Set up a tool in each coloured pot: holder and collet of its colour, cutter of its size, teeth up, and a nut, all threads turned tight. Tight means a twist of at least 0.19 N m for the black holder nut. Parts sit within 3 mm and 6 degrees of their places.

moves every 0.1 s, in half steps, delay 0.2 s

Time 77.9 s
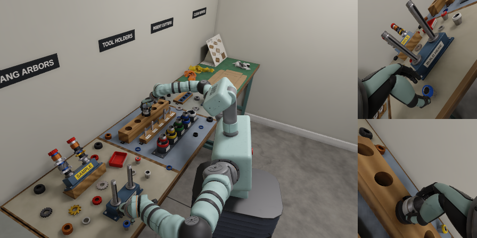C533 R455725616500600500404500529032t514516604i519561605m503560605e549667601 L459733409500600500580500440044t513489605i520433605m505433605e522656346

R502466499
R503454498
R504442495
R502444496
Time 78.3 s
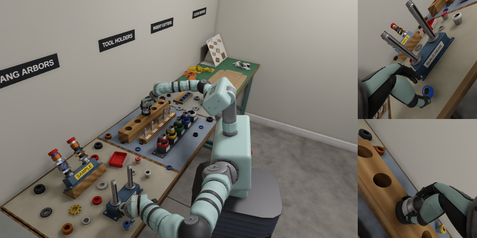C533 R454722616500600500404500529032t513516604i519561605m503560605e550666601 L459733409500600500580500440044t513489605i520433605m505433605e522656346

R501450497
R501452497
R503452498e496484498
R505452497e495484496
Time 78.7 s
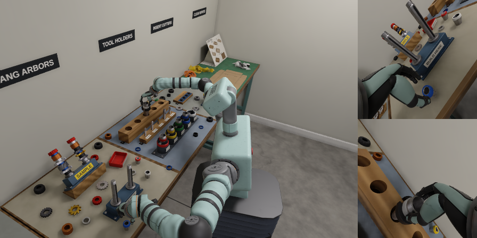C533 R454711616500600500404500529032t513516604i519561605m504560605e551662601 L459733409500600500580500440044t513489605i520433605m505433605e522656346

R507452496e495488496
R511452498e499490498
R520454502e509486499
R530454503
